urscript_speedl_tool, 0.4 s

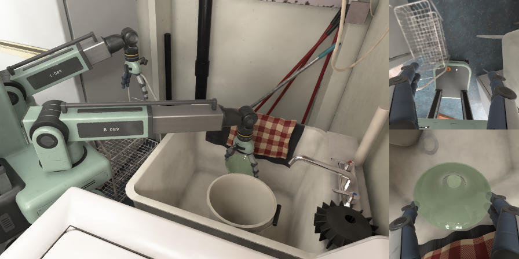R 218 763 839, 5 100 4, -68 1 73, 126, tips 0 -76 145, 12 67 147, -12 67 147. L -253 585 1132, 0 100 0, 75 0 -67, 126, tips 0 75 146, 12 -74 147, -12 -74 147. Camera 1455, 2 58 82, 100 -3 0

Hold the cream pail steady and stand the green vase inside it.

speedl(in_tool([0.004, -0.001, -0.014, 0.00, 0.00, 0.02]), a=5) # right
rq_move(31) # right
set_thumb([0.000, -0.003, -0.001]) # right
set_index([0.000, 0.000, 0.000]) # right
set_middle([0.000, 0.000, 0.000]) # right
speedl(in_tool([-0.004, 0.014, -0.003, 0.00, 0.00, 0.00]), a=5) # left
rq_move(14) # left
set_thumb([0.000, -0.030, 0.000]) # left
set_index([0.000, 0.030, 0.000]) # left
set_middle([0.000, 0.030, 0.000]) # left
